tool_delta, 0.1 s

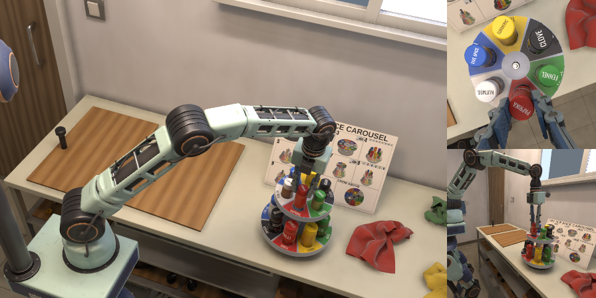R 304 1009 922, 5 99 10, 90 0 -44, 33. Base. Camera 1302, 4 68 73, 100 -6 0

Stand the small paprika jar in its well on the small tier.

R499500507500500500492 B500500500
